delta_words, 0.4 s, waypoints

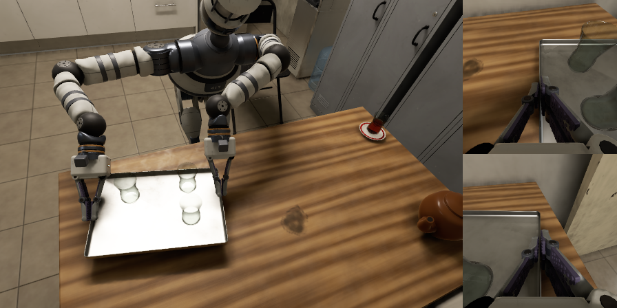R -292 652 334, 12 52 -84, -99 -1 -14, 3. L 35 648 425, 11 69 -71, -99 0 -15, 3. Camera 715, 7 75 65, 100 -10 0

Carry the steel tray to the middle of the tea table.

R right 145 up 13 near 5 ccw 6 tipright 1 close 3 L right 133 up 13 away 30 ccw 6 close 3
